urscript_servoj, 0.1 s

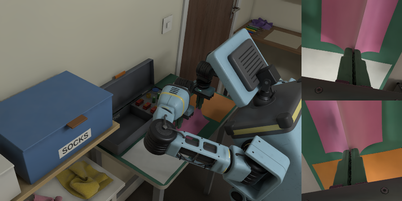R joints 141 30 -88 112 105 -93 -5, 453 -90 74, 1 0 -100, 100 -3 1, 2. L joints 143 31 -91 111 106 -92 -12, 460 101 73, 0 0 -100, -100 5 0, 2. Torso joints 243. Base. Camera 3 1065 966, 44 -68 -59, -82 -57 6
servoj([2.4624, 0.5200, -1.5390, 1.9585, 1.8250, -1.6284, -0.0941]) # right
rq_move(250) # right
servoj([2.4947, 0.5416, -1.5861, 1.9400, 1.8467, -1.6062, -0.2173]) # left
rq_move(250) # left
set_torso([0.243])
set_base([0.000, 0.000, 0.0000])

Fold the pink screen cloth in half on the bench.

servoj([2.4849, 0.5170, -1.5206, 1.9539, 1.8582, -1.6507, -0.0890]) # right
rq_move(248) # right
servoj([2.5167, 0.5398, -1.5663, 1.9361, 1.8777, -1.6297, -0.2129]) # left
rq_move(248) # left
set_torso([0.246])
